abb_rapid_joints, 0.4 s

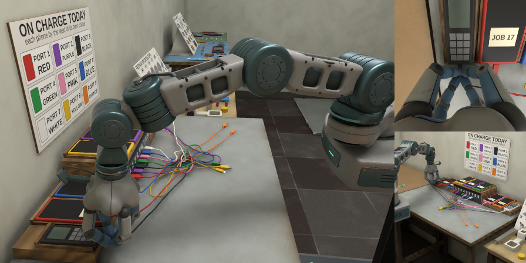R joints -54 29 70 43 4 62 155, 667 365 43, 10 0 -100, -68 -73 -7, 7, tips 0 -15 156, 15 0 156, 0 11 157, -11 0 157. Torso joints 597. Base. Camera 432 862 530, 11 -90 -42, -99 -12 0
MoveAbsJ [-54.5,28.7,70.5,42.7,4.5,61.7,154.9], vmax, fine, tool0;
g_MoveTo 7.3;
Set_thumb [0.0,-14.9,155.8];
Set_index [14.9,0.0,156.1];
Set_middle [0.0,11.4,157.5];
Set_ring [-11.2,0.0,156.7];
Set_torso [597.5];
Set_base [0.0,0.0,0.0];

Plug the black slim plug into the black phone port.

MoveAbsJ [-55.6,30.1,69.4,44.4,4.4,60.9,154.8], vmax, fine, tool0;
g_MoveTo 30.6;
Set_thumb [0.0,-25.5,157.4];
Set_index [25.5,0.0,157.6];
Set_middle [0.0,26.3,157.1];
Set_ring [-26.3,0.0,157.4];
Set_base [-0.1,0.0,0.0];
